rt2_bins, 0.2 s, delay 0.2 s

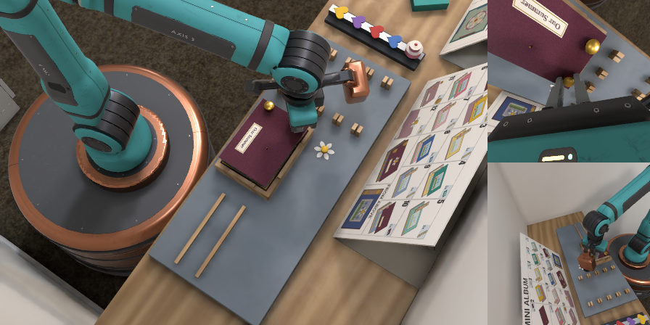R 549 -58 95, 0 1 -100, -32 95 1, 20. Base. Camera 584 -568 1140, -11 36 -93, 98 17 -5

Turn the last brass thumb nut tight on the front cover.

0 128 128 129 129 128 42 255 128 128 128
